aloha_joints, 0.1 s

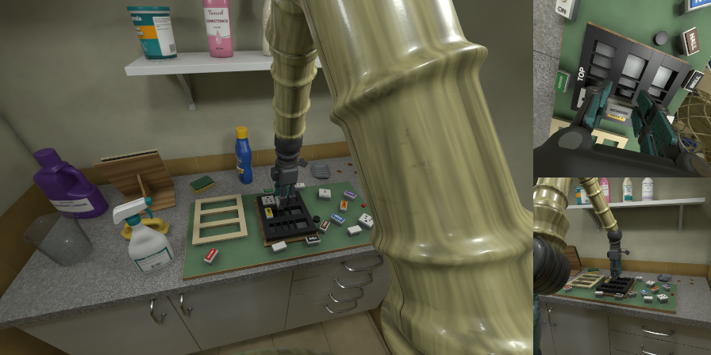R joints 145 -9 -8 115 24 -33 69, 668 -235 125, -1 1 -100, -100 1 1, 44. Torso joints 667. Base. Head -15 38. Camera 134 -22 658, 76 -21 -61, -27 -96 0
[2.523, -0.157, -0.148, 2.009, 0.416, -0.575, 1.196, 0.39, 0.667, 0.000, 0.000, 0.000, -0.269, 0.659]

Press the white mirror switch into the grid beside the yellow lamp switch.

[2.530, -0.188, -0.133, 2.021, 0.450, -0.582, 1.244, 0.31, 0.667, 0.000, 0.000, 0.000, -0.269, 0.659]
